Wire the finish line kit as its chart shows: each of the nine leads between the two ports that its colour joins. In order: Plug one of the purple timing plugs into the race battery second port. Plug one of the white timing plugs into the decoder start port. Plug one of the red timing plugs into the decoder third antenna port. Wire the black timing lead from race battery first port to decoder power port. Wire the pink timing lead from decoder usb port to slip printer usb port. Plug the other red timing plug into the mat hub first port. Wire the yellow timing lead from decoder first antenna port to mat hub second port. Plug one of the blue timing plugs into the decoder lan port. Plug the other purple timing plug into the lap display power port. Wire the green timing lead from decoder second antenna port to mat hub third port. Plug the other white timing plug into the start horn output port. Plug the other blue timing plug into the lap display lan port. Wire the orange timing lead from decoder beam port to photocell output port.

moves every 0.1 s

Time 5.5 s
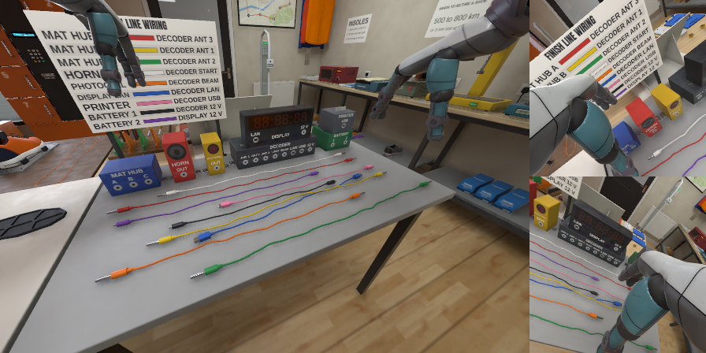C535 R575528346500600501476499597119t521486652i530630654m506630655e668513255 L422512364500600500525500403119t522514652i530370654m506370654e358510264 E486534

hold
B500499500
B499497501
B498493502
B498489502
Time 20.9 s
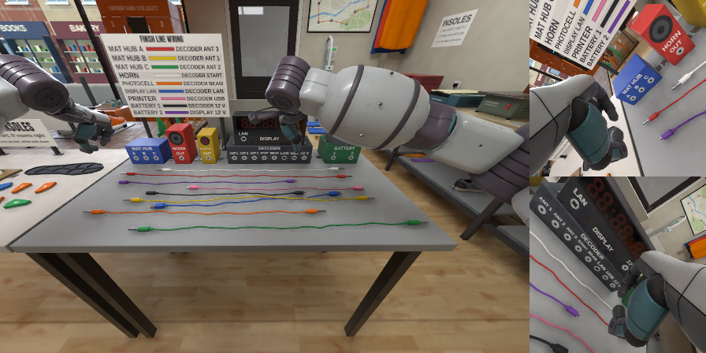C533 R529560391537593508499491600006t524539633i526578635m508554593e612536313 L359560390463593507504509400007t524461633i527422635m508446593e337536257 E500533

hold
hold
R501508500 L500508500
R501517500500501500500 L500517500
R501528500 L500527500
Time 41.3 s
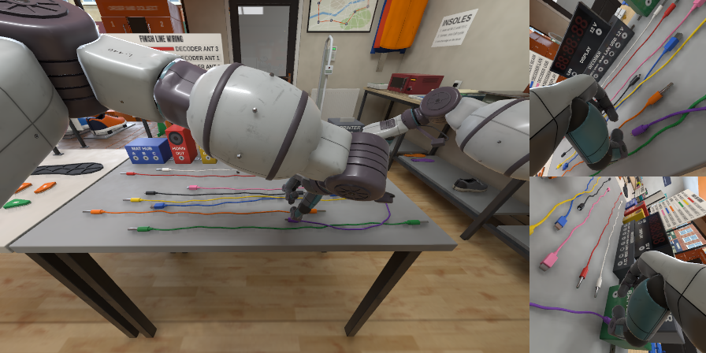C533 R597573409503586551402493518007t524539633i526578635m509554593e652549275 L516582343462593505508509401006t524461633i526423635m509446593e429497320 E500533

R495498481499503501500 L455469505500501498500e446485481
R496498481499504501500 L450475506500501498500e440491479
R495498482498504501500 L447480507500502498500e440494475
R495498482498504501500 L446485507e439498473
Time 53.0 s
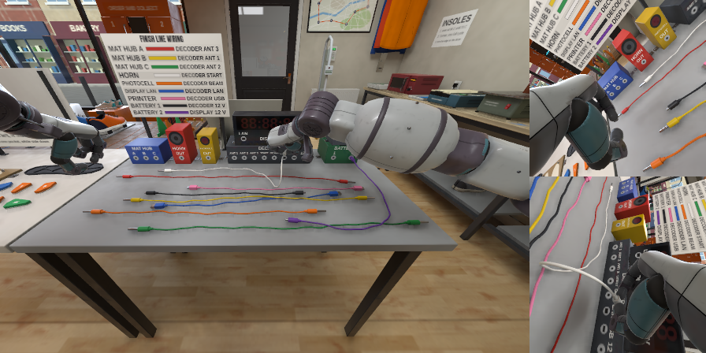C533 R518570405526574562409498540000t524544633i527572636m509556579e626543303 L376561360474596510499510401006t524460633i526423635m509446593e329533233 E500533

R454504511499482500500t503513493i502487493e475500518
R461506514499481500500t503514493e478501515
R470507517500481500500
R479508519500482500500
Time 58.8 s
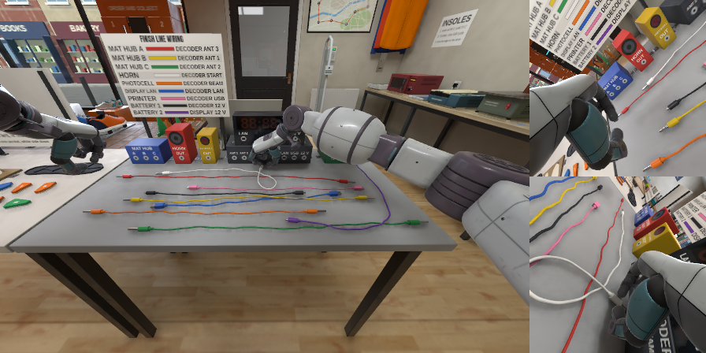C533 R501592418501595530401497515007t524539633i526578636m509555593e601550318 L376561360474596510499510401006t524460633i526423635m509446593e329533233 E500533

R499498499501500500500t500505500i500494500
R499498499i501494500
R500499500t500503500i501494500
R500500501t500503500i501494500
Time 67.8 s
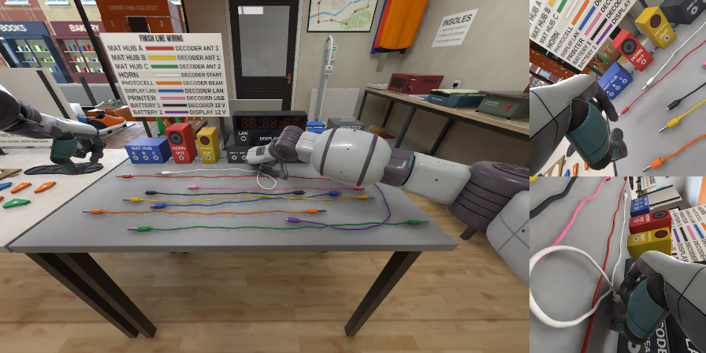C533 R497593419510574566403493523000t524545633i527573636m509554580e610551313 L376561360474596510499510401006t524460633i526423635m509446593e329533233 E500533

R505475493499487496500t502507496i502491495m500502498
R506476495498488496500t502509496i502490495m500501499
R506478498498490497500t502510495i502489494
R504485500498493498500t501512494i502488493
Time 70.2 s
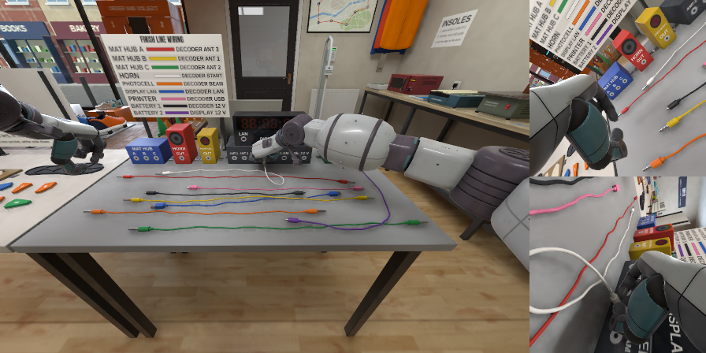C533 R500589425502575566400501503000t525544633i527572635m509556578e608546315 L376561360474596510499510401006t524460633i526423635m509446593e329533233 E500533

Rt501513494i502488494
Rt501510495i502491495
Rt500503498i501497498
Rt500499500i500501500
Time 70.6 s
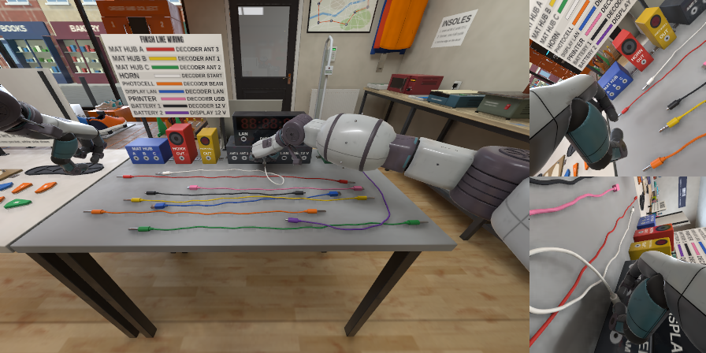C533 R500589425503575567400501503000t525544633i527572635m509556578e608546315 L376561360474596510499510401006t524460633i526423635m509446593e329533233 E500533

hold
Rt500498500i500501500
R500501500i500502500
Rt500496500i499504500
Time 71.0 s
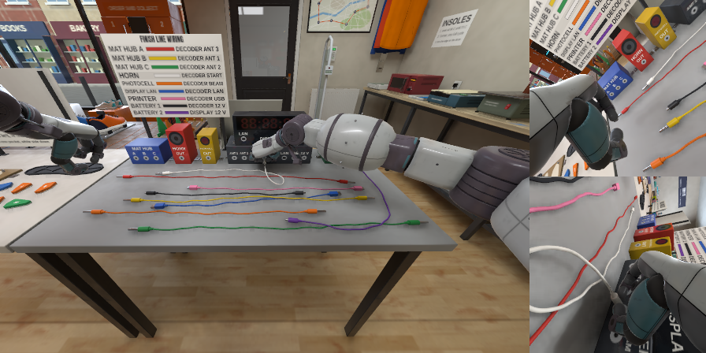C533 R501589425503575566400501503002t525543633i527574635m509556578e608546315 L376561360474596510499510401006t524460633i526423635m509446593e329533233 E500533

Ri499504500
Rm500499503
Rm500498508
Ri500500501m500498509
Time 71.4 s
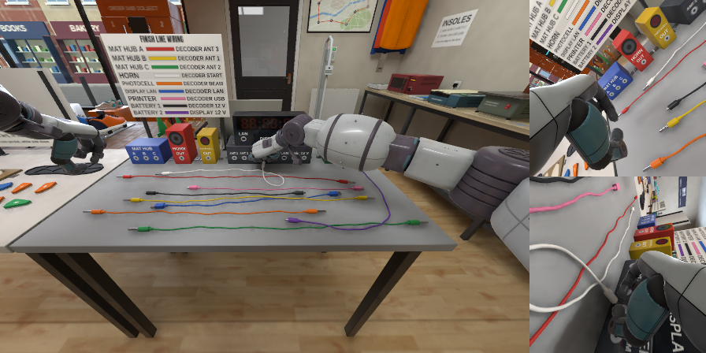C533 R500589425503575566400501503006t524540633i526578635m509555582e608546315 L376561360474596510499510401006t524460633i526423635m509446593e329533233 E500533

Rt500499501m500499509
R500500499m500500506
Rm500501504
R500500498498500500500
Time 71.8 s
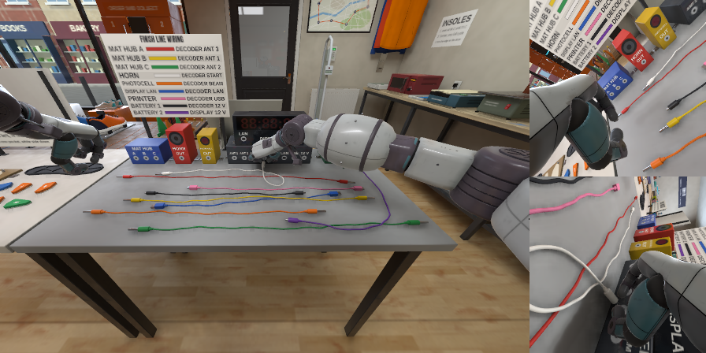C533 R500589425503575566400501503007t524539634i526578636m509554591e609546315 L376561360474596510499510401006t524460633i526423635m509446593e329533233 E500533

R500501494492502501500m500500502
R500502490486504503500
R499503488482505503500
R500503489481505503500
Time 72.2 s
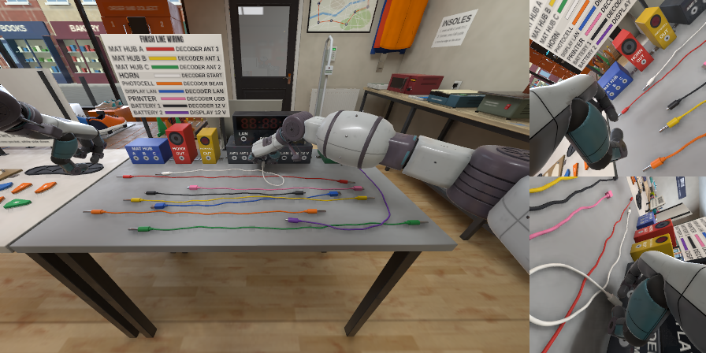C533 R501591420503585552400498508007t524539634i526578636m509554593e607545316 L376561360474596510499510401006t524460633i526423635m509446593e329533233 E500533

R499502493481505503500e488496506
R500501498482504503500
R500500501489503502500
hold
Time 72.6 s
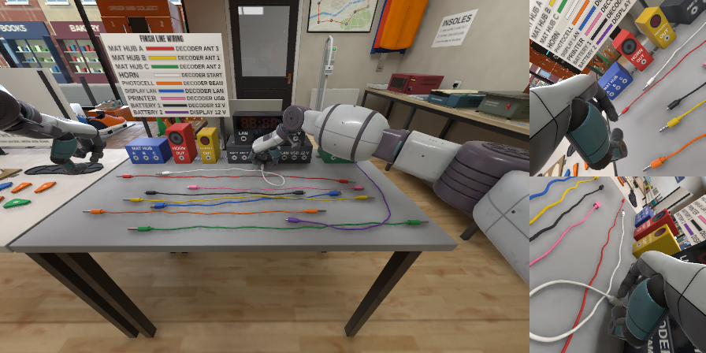C533 R500591418501595531401497514007t524539634i526578636m509554593e602544318 L376561360474596510499510401006t524460633i526423635m509446593e330533233 E500533

hold
hold
R500499500499500500500t500502500i500498500
R500498500t500505500i501495500
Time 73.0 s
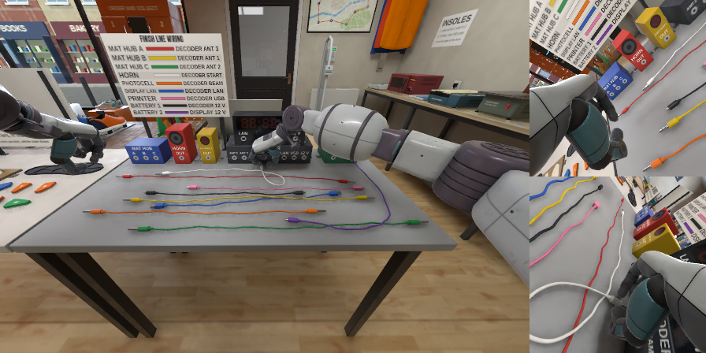C533 R500591418501595531401497515006t524539634i526577636m509554593e602544318 L376561360474596510499510401006t524460633i526423635m509446593e329533233 E500533

Ri501495500
Rt500504500i501495500
R501500501t499503500i500495500
Rt499503500i500495500
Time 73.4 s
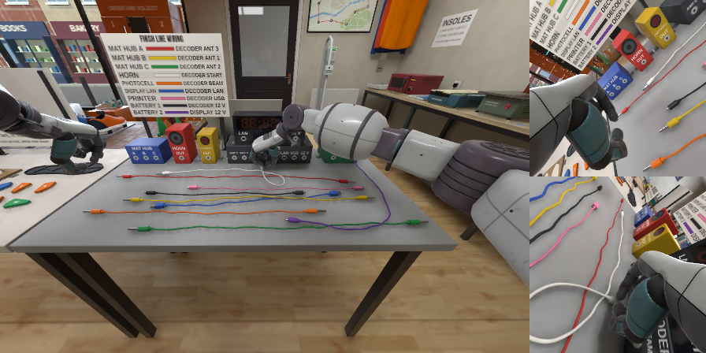C533 R500591418501595530401497515000t524544634i527571636m509554593e601544318 L376561360474596510499510401006t524460633i526423635m509446593e329533233 E500533

R500501502t500504500i500495500
R500501503t500504500i500496500
R500500505t500505500
R500500507t500501499i500498499
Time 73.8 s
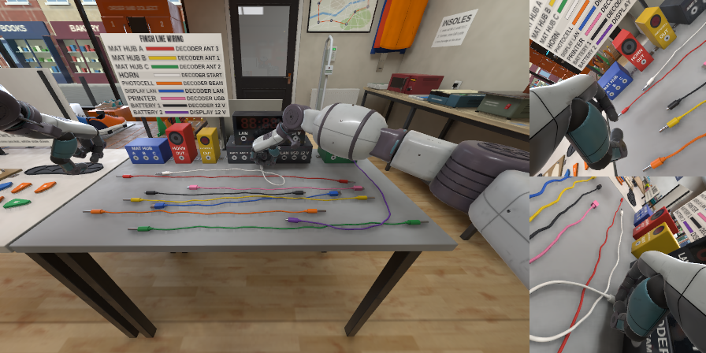C533 R500591419501595530401497515000t524548634i528566636m509554593e601545319 L376561360474596510499510401006t524460633i526423635m509446593e329533233 E500533

R500500509t501507496i501492496m500500497
R500500509t501503498i501495498m500499496
R500500508t500502499i500498499m500499496
R499500508m500500496
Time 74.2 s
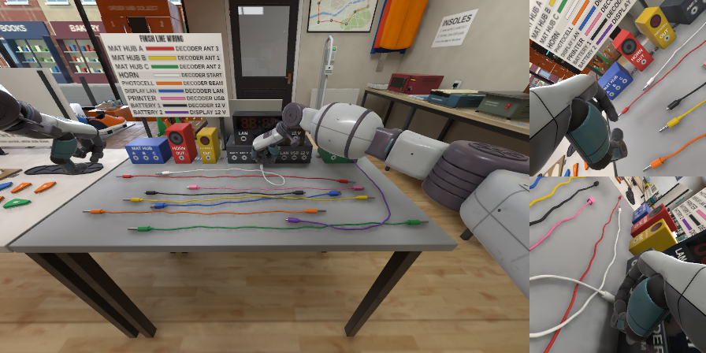C533 R501591423501595530401497514000t524549633i528565636m509553589e598545320 L376561360474596510499510401006t524460633i526423635m509446593e329533233 E500533

R500500509
R500500508t501501499m500501497
R500501505i501499499m500501498
R501501504
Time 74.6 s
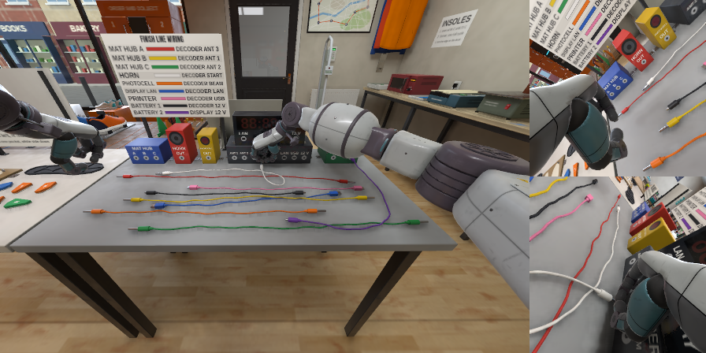C533 R500591425501595531401497514000t524548633i528565635m509554585e595546321 L376561360474596510499510401006t524460633i526423635m509446593e329533233 E500533

R501501504
Ri500499499
R501500500
R501500497e503495499
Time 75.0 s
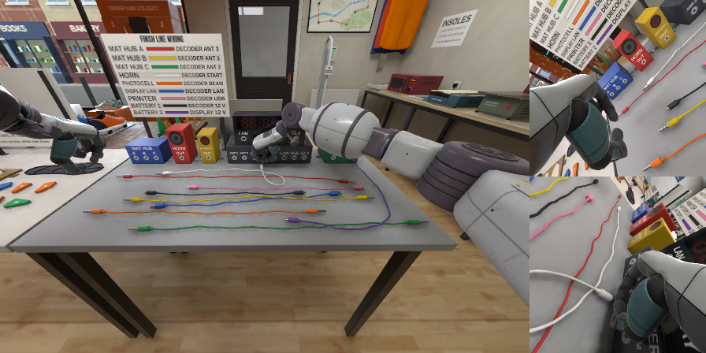C533 R500591425501595531401497514000t524548633i528565635m509554585e596546321 L376561360474596510499510401006t524460633i526423635m509446593e329533233 E500533

R501501497
hold
hold
R499499500
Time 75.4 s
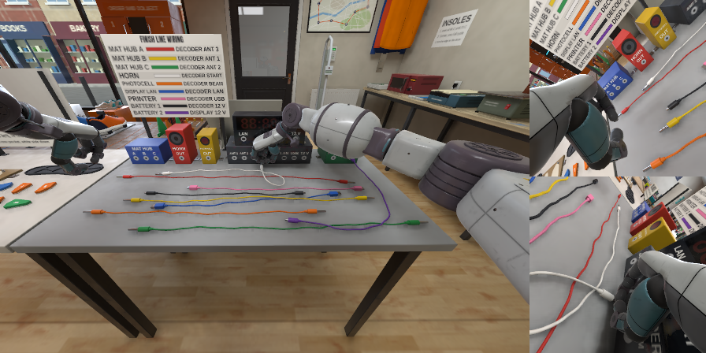C533 R501591424501595530401497515000t524548633i528565635m509554585e597545320 L376561360474596510499510401006t524460633i526423635m509446593e329533233 E500533

hold
hold
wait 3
R499499499t500501499i500500499m500500501
Rt500497500i499504500m500500504
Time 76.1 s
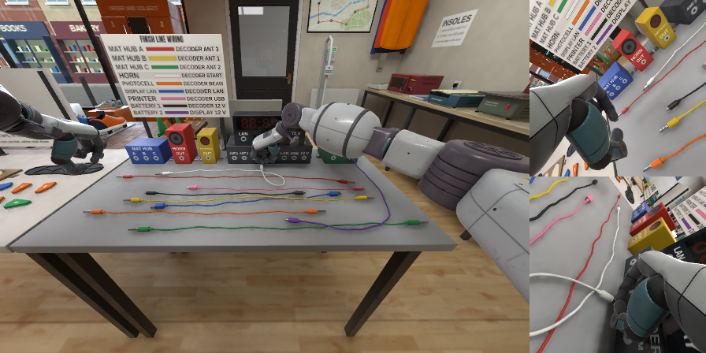C533 R500591424501595530401497515000t524548633i528566635m509554586e596545320 L376561360474596510499510401006t524460633i526423635m509446593e329533233 E500533

R500500499t500493500i499509500m500500507
Rt500493501i499509501m500500507
Rm500500503
Rt500498500m500500501
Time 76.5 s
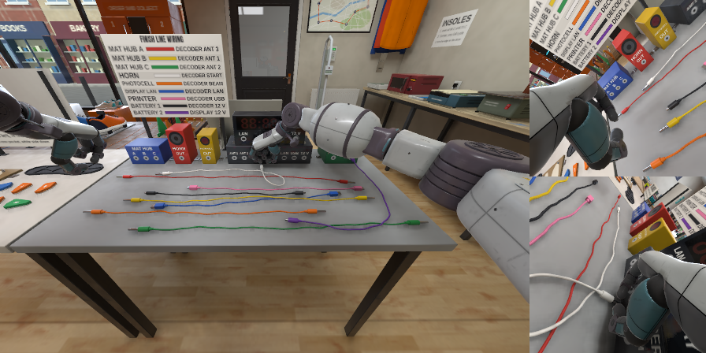C533 R500591424501595530401497515003t524541633i527575636m509554593e597545320 L376561360474596510499510401006t524460633i526423635m509446593e329533233 E500533

hold
R500499499
R500496499
R500492498
R500486498501500500500t500498500i499502499
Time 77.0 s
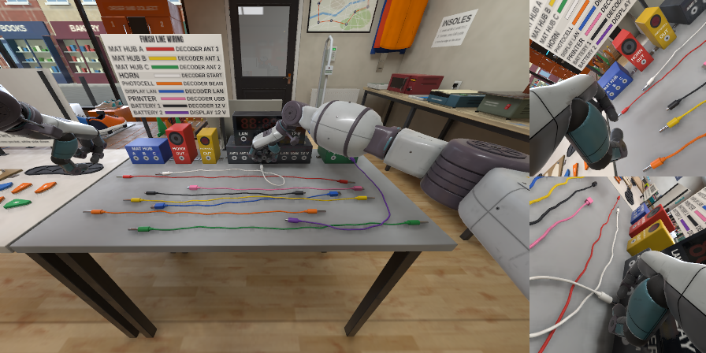C533 R500589423501595530401497515004t524541633i527576636m509554593e597544320 L376561360474596510499510401006t524460633i526423635m509446593e329533233 E500533

R500481499504500500500
R500478499507500500500
R500478497510500500500e515487494
R500478495512501500500
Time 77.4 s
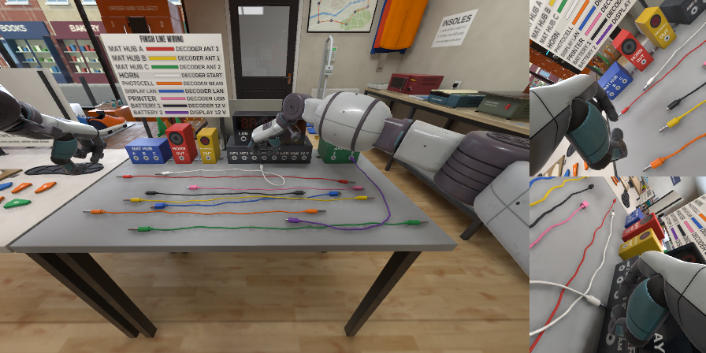C533 R500579423502591541401495514006t524539633i526577635m509554593e601540318 L376561360474596510499510401006t524460633i526423635m509446593e329533233 E500533

R500478493514501500500
R500484492511500500500
R500491496
hold
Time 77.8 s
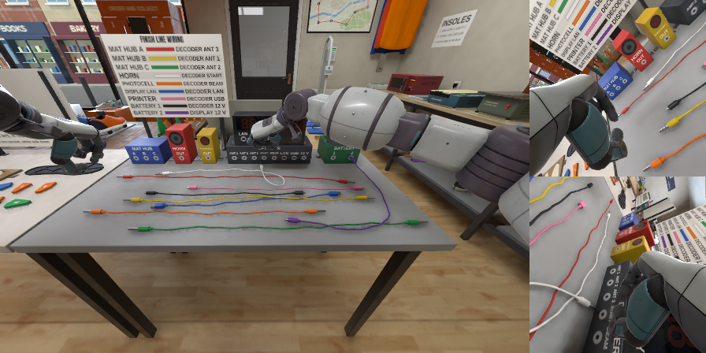C533 R500573421502585552401494514006t524539633i526577635m509554593e607537316 L376561360474596510499510401006t524460633i526423635m509446593e329533233 E500533

R500501501
hold
hold
hold
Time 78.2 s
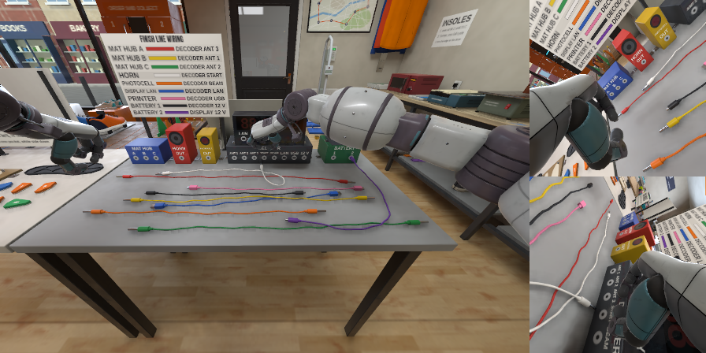C533 R500573421502585552401494514006t524539633i526577635m509554593e607537315 L376561360474596510499510401006t524460633i526423635m509446593e329533233 E500533

R501500500
hold
hold
hold
R499506497496500500500
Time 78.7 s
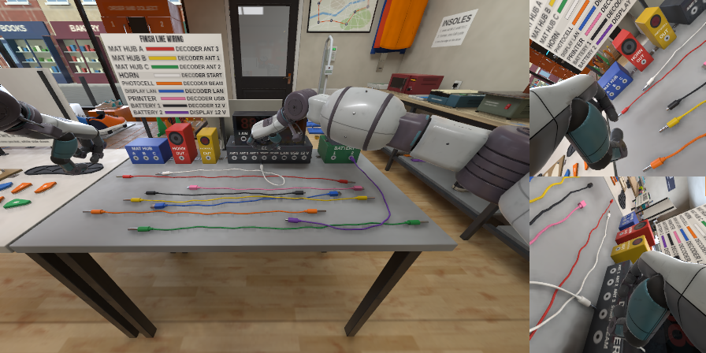C533 R500574421502585552401494514006t524539633i526577635m509554593e608537315 L376561360474596510499510401006t524460633i526423635m509446593e329533233 E500533

R499514494492500500500
R499522493488499500500
R499525494486499500500e489508505
R499529495488500500500e490509505
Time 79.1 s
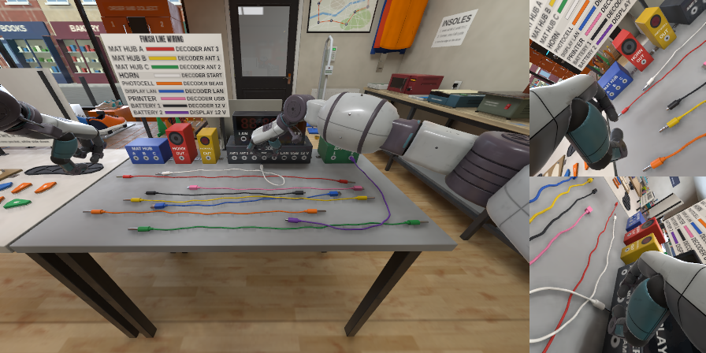C533 R500582418501592538401495514006t524539633i526577635m509554593e604540317 L376561360474596510499510401006t524460633i526423635m509446593e329533233 E500533

R499528496492500500500e493511503
R500525497496500500500e497512501
R500517499e500508500
R500511499
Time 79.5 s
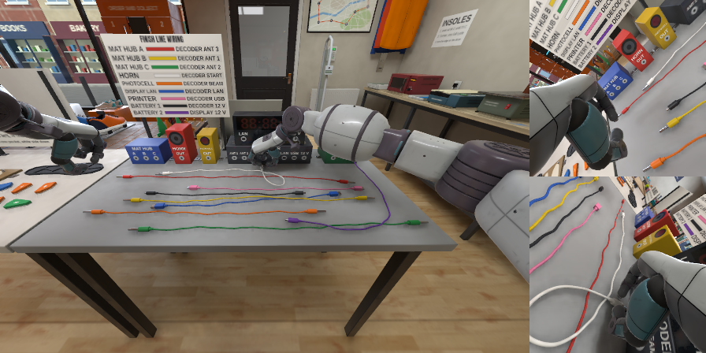C533 R500592416501595531401496515006t524539633i526577635m509554593e603544318 L376561360474596510499510401006t524460633i526423635m509446593e329533233 E500533

hold
hold
hold
R500496500499500500500
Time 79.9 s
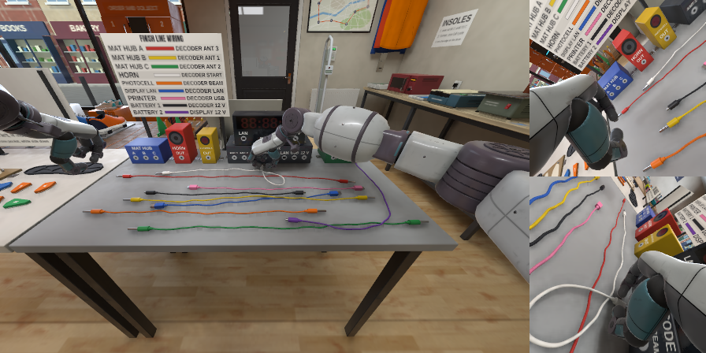C533 R500593416501595531401496515006t524539633i526577635m509554593e603544318 L376560360474596510499510401006t524460633i526423635m509446593e329533233 E500533

R500493501t500502500i500499500
R500494501t500506500i500496500
R500498500
Ri500496500
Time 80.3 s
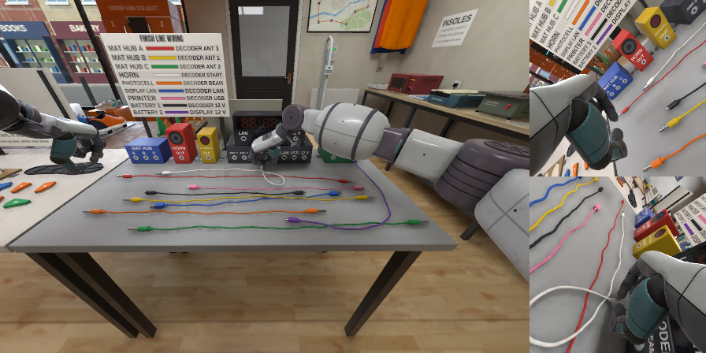C533 R500591416501595530401497515000t524544633i527574635m509554593e602544318 L376561360474596510499510401006t524460633i526423635m509446593e329533233 E500533

Rt500502500i500496500
Rt500502500i501496500
Rt500503500i501496500
Rt500503500i500496500
